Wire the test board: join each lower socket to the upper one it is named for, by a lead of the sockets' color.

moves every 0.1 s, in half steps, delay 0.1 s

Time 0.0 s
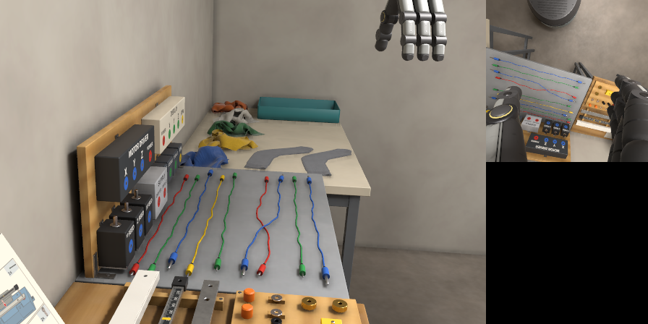C518 R581519509500600500516500401152t500408676i530590678m500590678r470590678e675413564

hold
Ri500503499r500503499
Ri500513494r500513494
Ri500520490r500520490
Ri500528483r500528483
Ri500522485r500522485
Ri500512491r500512491
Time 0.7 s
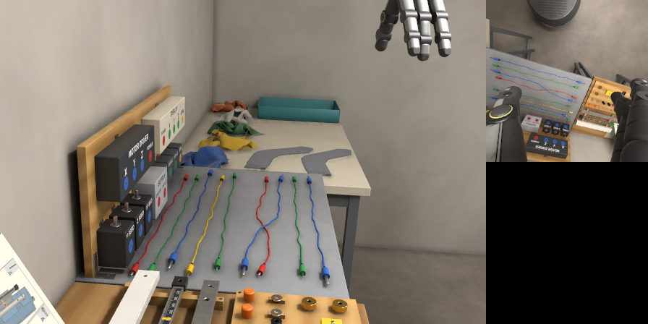C518 R581519509500600500516500401152t500407676i530615665m500590678r470615665e675413564

Ri500506495r500506495
Ri500503497r500503497
hold
Ri500502498r500502498 B504500500
Ri500504496r500504496 B514500500
B527500500
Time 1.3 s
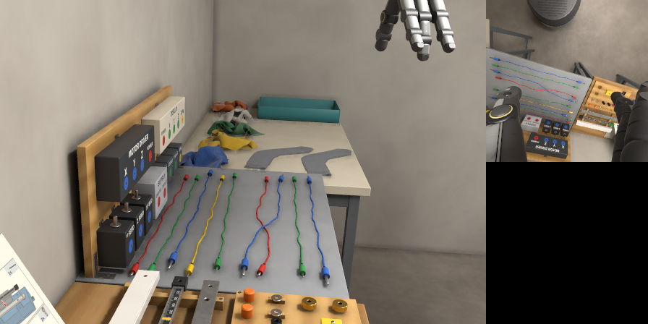C518 R581519509500600500516500401152t500407676i530622660m500590678r470622660e675413564

Ri500504496r500504496 B540500500
Ri500504496r500504496 B550500500
B558500500
B562500500
B564500500
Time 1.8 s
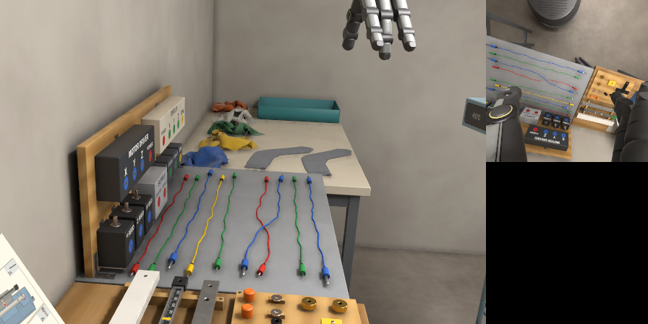C518 R559519505500600500516500401152t500407676i530622659m500590678r470622659e653413560

B561500500
B555500500
B546500500
B536500500
B523500500
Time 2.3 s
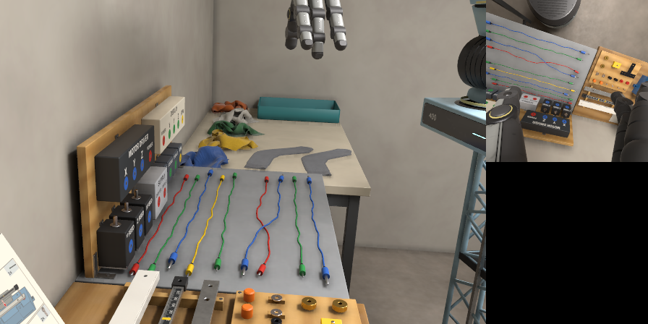C518 R529519500500600500516500401152t500407676i530622659m500590678r470622659e623413555

hold
hold
B500500500
R500498500
R496492500e498490500
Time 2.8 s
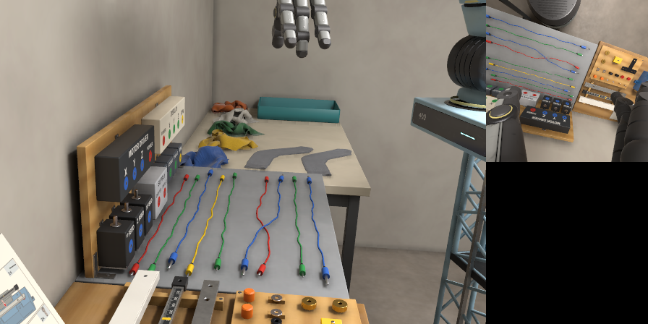C518 R524518499500600500516500401152t500407676i530622659m500590678r470622659e618413554

R500478500e498478500
R502466502e498466500
R500460502e500460500
R500450500e502456500
R500444500e502456500
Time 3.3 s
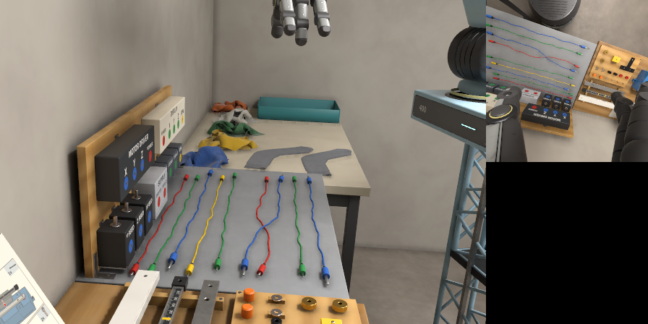C518 R523512499500600500516500401152t500407676i530622659m500590678r470622659e618406554

R500450500e500458500
R500458500e498458500
R500460500e498458498
R500458500e500458498
R500460500e498460500
